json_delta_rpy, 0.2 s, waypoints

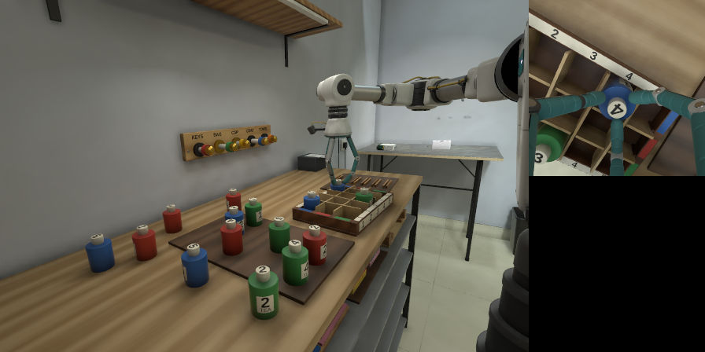R 480 -175 78, -1 0 -100, 0 -100 0, 31, tips 0 -22 199, 19 12 199, -19 11 200. Base. Camera 104 604 303, 65 -72 -23, -75 -66 -5

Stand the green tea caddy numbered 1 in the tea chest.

{"arm": {"position": {"x": 0.3, "y": 0.4, "z": 5.8}, "grip": 0.19, "thumb": {"thumb_x": 0.0, "thumb_y": -1.5, "thumb_z": -0.1}, "index": {"index_x": 0.5, "index_y": 0.4, "index_z": 0.0}, "middle": {"middle_x": -0.5, "middle_y": 0.1, "middle_z": 0.0}}}
